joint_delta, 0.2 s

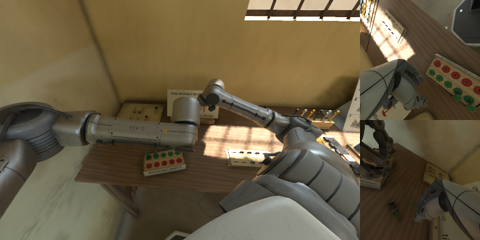R joints 9 65 -6 123 79 -72 -6, 513 -376 881, -9 3 -100, 72 70 -5, 0, tips 19 46 122, 19 58 123, 7 48 69, -11 46 62. L joints 93 2 -83 108 61 -81 -6, 439 -241 936, 67 26 -69, 34 72 60, 40, tips 14 -23 134, 25 -79 135, 7 -79 135, -10 -43 71. Torso joints 688. Base. Head -34 43. Camera 123 -51 1392, 60 -41 -68, -57 -82 0

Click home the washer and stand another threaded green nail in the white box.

R376534609519578512423500t499504498i500498499m500500500r500500500 L464485518461468514595499t501499500i500501500m500500500r500500499 B500500500
